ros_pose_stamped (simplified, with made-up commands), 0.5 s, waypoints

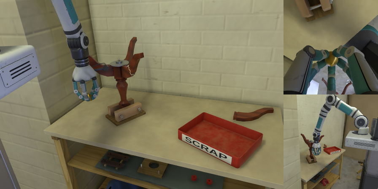R 534 -46 183, -1 0 -100, -90 43 0, 21, tips 0 -18 145, 19 -7 146, 12 16 146, -8 15 146, -16 -5 145. Base. Camera -367 -483 626, 89 19 -42, 17 -98 -8
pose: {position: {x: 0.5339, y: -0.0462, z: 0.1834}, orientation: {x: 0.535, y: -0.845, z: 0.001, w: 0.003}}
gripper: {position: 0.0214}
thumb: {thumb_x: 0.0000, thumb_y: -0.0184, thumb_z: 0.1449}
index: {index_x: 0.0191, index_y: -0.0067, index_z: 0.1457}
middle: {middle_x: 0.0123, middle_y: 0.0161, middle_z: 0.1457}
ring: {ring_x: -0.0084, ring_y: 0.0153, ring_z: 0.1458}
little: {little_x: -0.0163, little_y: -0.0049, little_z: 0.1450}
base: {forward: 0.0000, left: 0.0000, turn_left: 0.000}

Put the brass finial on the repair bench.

pose: {position: {x: 0.5183, y: 0.0126, z: 0.0662}, orientation: {x: 0.551, y: -0.835, z: 0.001, w: 0.001}}
gripper: {position: 0.0069}
thumb: {thumb_x: 0.0005, thumb_y: 0.0075, thumb_z: 0.1274}
index: {index_x: -0.0181, index_y: 0.0048, index_z: 0.1147}
middle: {middle_x: -0.0102, middle_y: -0.0171, middle_z: 0.1137}
ring: {ring_x: 0.0118, ring_y: -0.0186, ring_z: 0.1128}
little: {little_x: 0.0167, little_y: 0.0077, little_z: 0.1175}
